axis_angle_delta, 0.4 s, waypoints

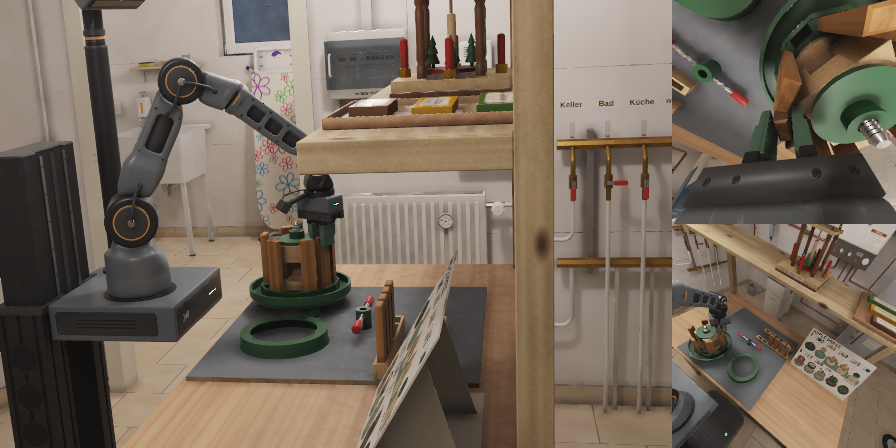R 443 156 179, 0 0 -100, -86 50 0, 21. Base. Camera 875 -1728 657, -20 95 -22, 98 19 -6

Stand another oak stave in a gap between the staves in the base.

position: 0.6 -0.4 3.0; rotation: 0.14 -0.21 -0.97 0.2
base: 0.0 0.0 0.0
